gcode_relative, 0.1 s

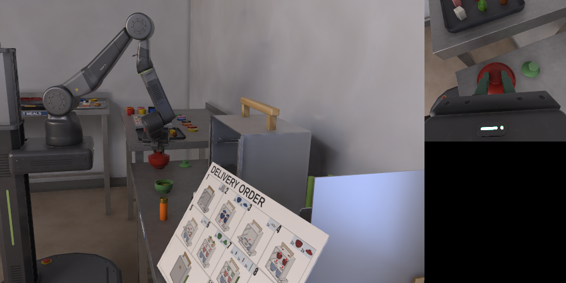R 457 40 845, 22 67 -71, 95 -31 0, 27. Base. Camera 226 -1624 1306, 27 93 -24, 96 -27 3

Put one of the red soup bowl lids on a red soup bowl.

G91 G1 X0.5 Y-0.1 Z-2.6 A0.0 B0.0 C0.0 S0.1
